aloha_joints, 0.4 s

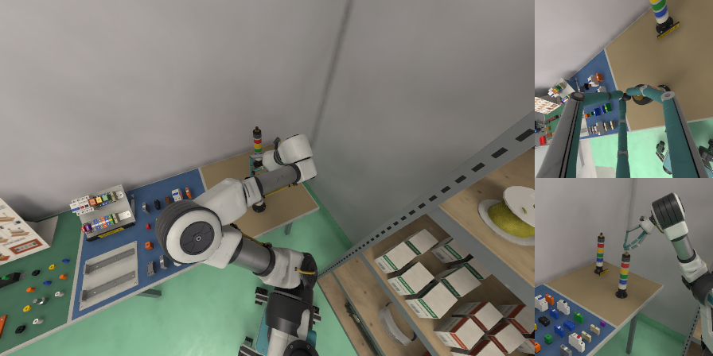R joints 149 -12 71 139 71 87 -117, 326 -535 337, 59 -17 -79, -76 22 -62, 10, tips 0 -8 197, 12 4 199, -12 4 199. Torso joints 234. Base. Head -74 53. Camera 128 -77 949, 17 -58 -80, -96 -28 0
[2.597, -0.208, 1.231, 2.420, 1.242, 1.520, -2.048, 0.06, 0.000, -0.008, 0.197, 0.012, 0.004, 0.199, -0.012, 0.004, 0.199, 0.234, 0.000, 0.000, 0.000, -1.288, 0.923]

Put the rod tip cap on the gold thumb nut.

[2.598, -0.186, 1.218, 2.420, 1.229, 1.503, -2.084, 0.00, 0.000, -0.008, 0.197, 0.005, 0.003, 0.196, -0.004, 0.002, 0.196, 0.234, 0.000, 0.000, 0.000, -1.287, 0.923]
